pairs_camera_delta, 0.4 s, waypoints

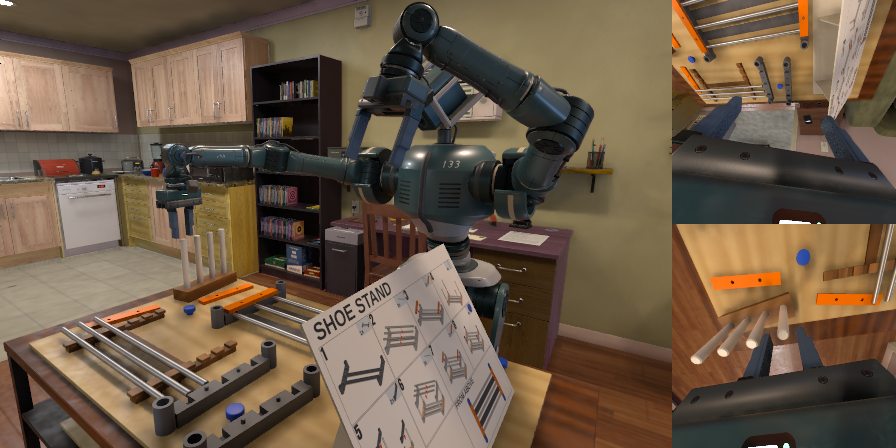R -421 24 1048, 0 98 20, -53 17 -83, 33. L 60 -113 623, -32 94 8, 52 24 -82, 110. Base. Camera 436, 0 -98 -20

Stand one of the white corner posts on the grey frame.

R: position x=+0 y=+43 z=+10 rotation rx=+0.1 ry=+0.0 rz=-0.1 | L: position x=+0 y=+0 z=+0 | base forward=+0 left=+0 turn_left=+0.0
